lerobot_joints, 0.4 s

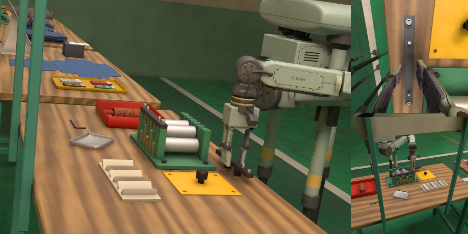R joints -116 101 75 138 71 91 -110, 447 218 39, 0 0 -100, 100 -6 0, 34. Torso joints 618. Base. Camera 1220 1562 474, -39 -90 -22, -92 37 13
{"j1.pos": -115.8, "j2.pos": 101.4, "j3.pos": 75.4, "j4.pos": 137.5, "j5.pos": 71.5, "j6.pos": 91.2, "j7.pos": -109.9, "grip.pos": 28, "t1.pos": 618.0, "forward.pos": 0.0, "left.pos": 0.0, "turn_left.pos": 0.0}

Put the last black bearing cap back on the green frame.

{"j1.pos": -115.8, "j2.pos": 101.4, "j3.pos": 75.3, "j4.pos": 137.5, "j5.pos": 71.4, "j6.pos": 91.3, "j7.pos": -109.9, "grip.pos": 0, "t1.pos": 618.0, "forward.pos": 0.1, "left.pos": 0.1, "turn_left.pos": 0.0}
